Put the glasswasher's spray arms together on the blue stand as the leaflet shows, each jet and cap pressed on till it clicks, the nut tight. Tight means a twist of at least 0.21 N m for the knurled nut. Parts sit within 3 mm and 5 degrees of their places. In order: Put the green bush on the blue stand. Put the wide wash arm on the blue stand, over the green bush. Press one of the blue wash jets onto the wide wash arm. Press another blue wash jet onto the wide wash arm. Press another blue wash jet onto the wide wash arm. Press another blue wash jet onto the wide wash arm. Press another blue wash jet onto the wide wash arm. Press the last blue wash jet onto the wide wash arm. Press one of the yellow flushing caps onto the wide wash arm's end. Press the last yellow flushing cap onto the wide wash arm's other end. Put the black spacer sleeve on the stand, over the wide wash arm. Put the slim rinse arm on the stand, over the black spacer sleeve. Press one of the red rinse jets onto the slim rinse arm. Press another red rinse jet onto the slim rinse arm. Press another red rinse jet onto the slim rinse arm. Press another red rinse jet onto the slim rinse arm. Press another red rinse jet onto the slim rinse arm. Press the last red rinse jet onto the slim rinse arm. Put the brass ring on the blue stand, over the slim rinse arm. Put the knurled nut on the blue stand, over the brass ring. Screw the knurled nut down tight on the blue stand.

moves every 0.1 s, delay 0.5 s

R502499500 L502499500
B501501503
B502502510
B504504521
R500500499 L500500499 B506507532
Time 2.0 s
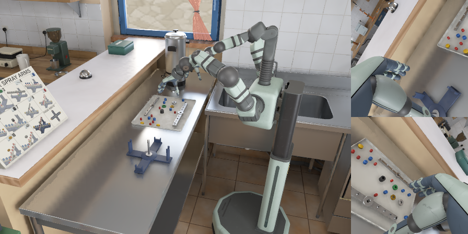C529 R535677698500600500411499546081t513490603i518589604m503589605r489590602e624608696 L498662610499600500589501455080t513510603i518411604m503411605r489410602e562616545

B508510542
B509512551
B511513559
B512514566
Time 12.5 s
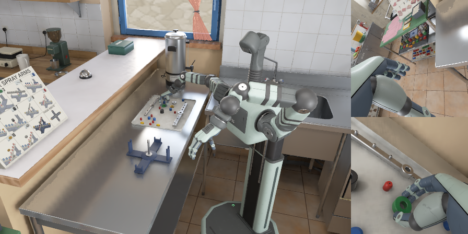C529 R486746738490597476408500538025t513521604i520559606m505559605r491533553e566685702 L529662476499600500591501542080t513510603i518411604m503411605r489410602e620616486

R477480452t502511497i500494498r500501498
R479482450t502512497m500496499r500501498
R481484448
R482486447r500501499
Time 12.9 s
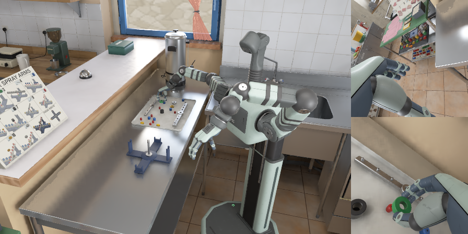C529 R480733728490597476408500538026t512520605i520558606m505558605r491533551e568682702 L530662476499600500591501542080t513510603i518411604m503411605r489410602e620616486

R483487447
R485488447
R487488446
R489489446
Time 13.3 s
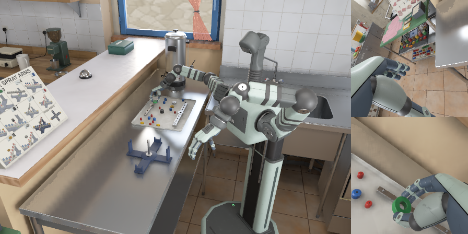C529 R469724706490597476408500538025t513521604i521558605m505558605r491535548e561681701 L529662476499600500591501542080t513510603i518411604m503411605r489410602e620616486

R491490445t502509498r500501499
R492491444t502508498i499495499m500497499
R494492444
R496492443t501509498i499494499m500496499
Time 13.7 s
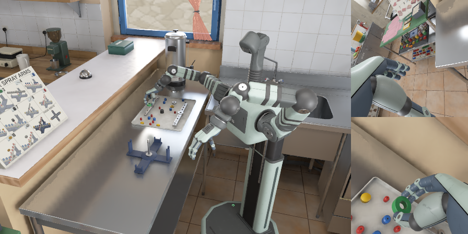C529 R462719687490597476408500538025t513521604i521558605m505558605r491535547e555679700 L529662476499600500591501542080t513510603i518411604m503411605r489410602e620616486

R499493443t501508499i499495499m500497499
R501493443
R503494444r500500501e468478470
R505495443e470472466
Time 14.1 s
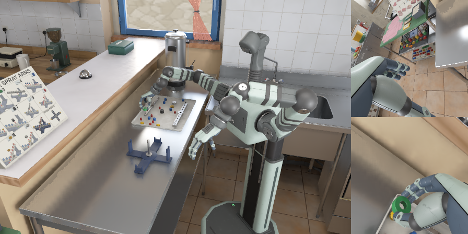C529 R456715661490597476408500538025t513520604i521558605m505558605r491536547e539673694 L529662476499600500591501542080t513510603i518411604m503411605r489410602e620616486

R506495443499500500500e472468461
R508496443e475467457
R510497444e480463453
R512499445e484463448
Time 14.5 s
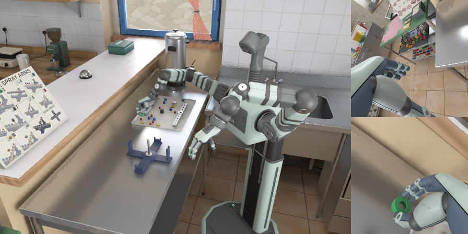C529 R455713640490597476408500538026t513520605i520559605m506558605r491536546e529668687 L529662476499600500591501542080t513510603i518411604m503411605r489410602e620616486

R512499449500500500500e489466448
R512501456e494472451
R511503465e498478457
R509505474e500485466
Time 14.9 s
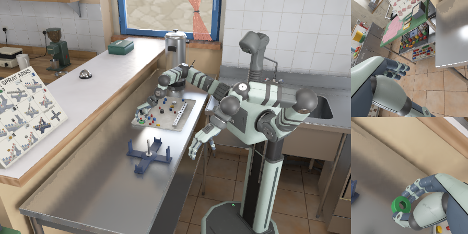C529 R457711613490596476408500538026t513520605i520559605m506558605r491536547e515651666 L529662476499600500591501542080t513510603i518411604m503411605r489410602e620616486

R506505484t500508498e500491477
R503503493
hold
R501499501
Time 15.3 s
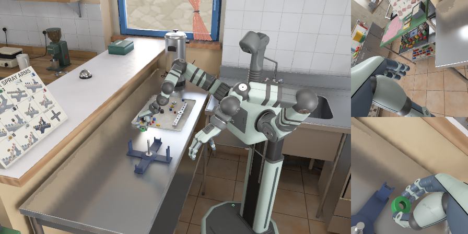C529 R461712592490597476408500538025t513520605i520559605m506558605r491536547e512639647 L530663475499600500591501542080t513510603i518411604m503411605r489410602e621616486

hold
hold
hold
R502499501
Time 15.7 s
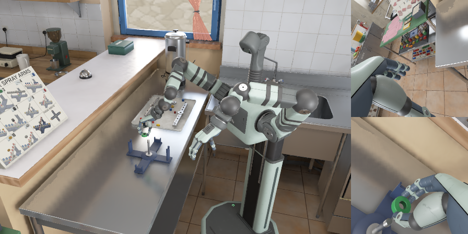C529 R463713586490597476408500538025t513520604i520559605m506558605r491536547e512636641 L530662475499600500591501542080t513510603i518411604m503411605r489410602e621616486

hold
R501498501
hold
R501499501
R502500501
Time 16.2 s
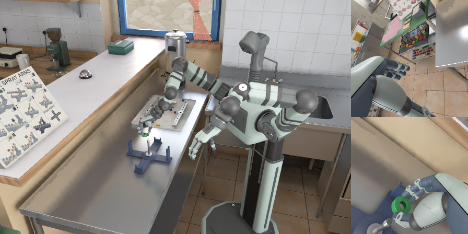C529 R463713586490596476408500538025t513520604i520559605m506558605r491536547e512636641 L530662476499600500591501542080t513510603i518411604m503411605r489410602e621616486

R509503497
R517506494501500500500e501495486
R515509494e501495484
R507510498e500498489
R502510500e498502493
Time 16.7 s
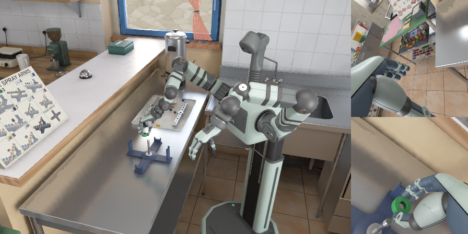C529 R463713586490596476408500538025t513520604i520559605m506558605r491536547e513636641 L530662476499600500591501542080t513510603i518411604m503411605r489410602e621616486

R500508501
R500507501
R501507501t502508498m499497499
R501504501
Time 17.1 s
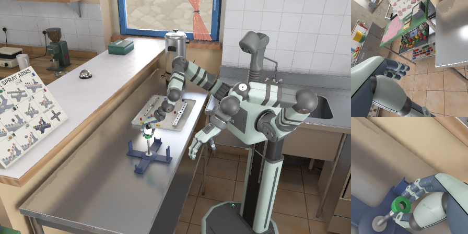C529 R468716584490597476408500538025t513520604i520559605m506558605r491536547e513634637 L530662476499600500591501542080t513510603i518411604m503411605r489410602e621616486

R501501501
hold
hold
R501510501
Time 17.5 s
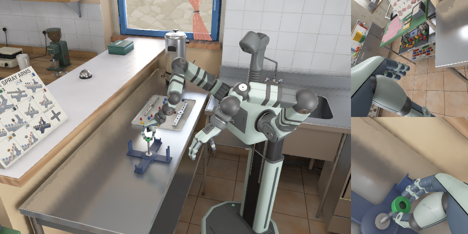C529 R468719584490597476408500538025t513520604i520559605m506558605r491536547e512635636 L530662476499600500591501542080t513510603i518411604m503411605r489410602e620616486

R501521501
R501527501
R501527500
R501525500
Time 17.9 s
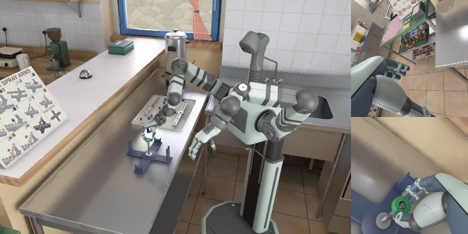C529 R468720584490597476408500538025t514520604i520559605m505557605r491536547e512636635 L530662476499600500591501542080t513510603i518411604m503411605r489410602e621616486

R501523501
R501519501
R501516501t500508499
R501512501
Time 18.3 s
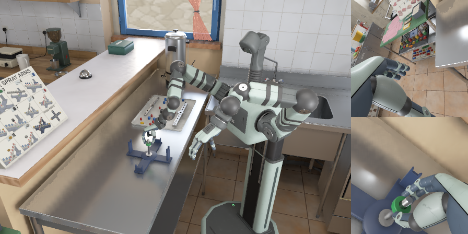C529 R468729584490597477408500538025t514520604i520559605m505557605r491536547e509641632 L530662476499600500591501542080t513510603i518411604m503411605r489410602e621616486

R501509501
R501505500
R501503500
hold
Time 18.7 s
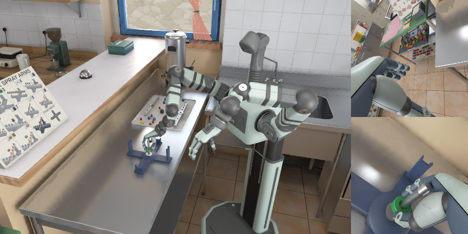C529 R468738584490597477408500538025t514520604i520559605m505557605r491536547e506646630 L530662476499600500591501542080t513510603i518411604m503411605r489410602e621616486

R501500501
hold
hold
hold
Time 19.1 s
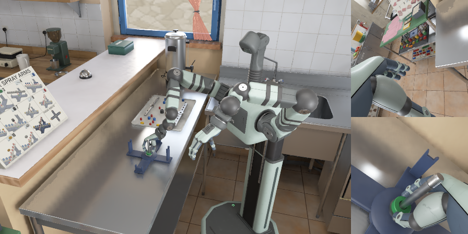C529 R468742584490597477408500538025t513520605i520559605m505557605r491536547e506648629 L530662476499600500591501542080t513510603i518411604m503411605r489410602e621616486

Rt500506499i499496500m500499500
Rt500502500i500499500
Rt500499500i500501500m500501500
hold
Rt500499500i500501500m500501500
Rt500499500i500501500m500501500
Rt500497500i500503500m500503500
Rt500494500i500505500m500506500r500499502
Rt500495500r500499504
Rr500499504
Rt500499500r500499505
Rr500499504
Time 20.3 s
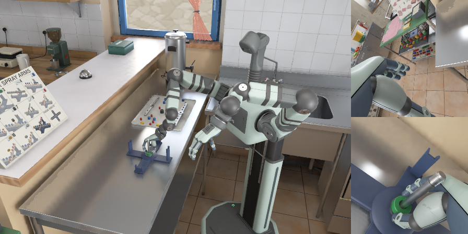C529 R468742584490597477408500538029t513518605i520561606m505559605r491536547e506648629 L530662476499600500591501542080t513510603i518411604m503411605r489410602e621616486

R501498501
R501490501r500499502
R500481504t500499500i500501500m501502501
R500476515t500496500i500505500m501505501
